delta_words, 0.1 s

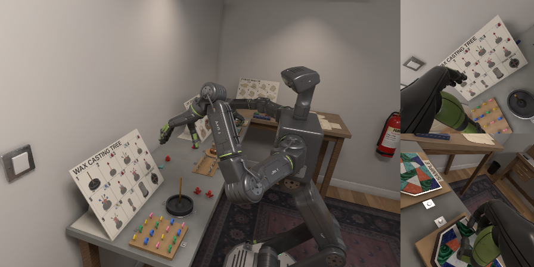R 338 697 1792, -3 99 13, 99 1 17, 11, tips 18 28 107, 17 64 109, 7 45 65, -10 42 58, -22 41 53. L -44 376 773, -1 100 0, 95 1 -31, 96, tips 15 12 123, 21 -106 124, 4 -106 125, -13 -107 122, -28 -104 102. Base. Camera 736, 3 40 92, 100 -7 0

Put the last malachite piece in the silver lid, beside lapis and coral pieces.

R left 1 down 3 away 1 tipaway 1 close 11t500502498i500495497m500500500r500500501l501499501 L right 0 B500500500
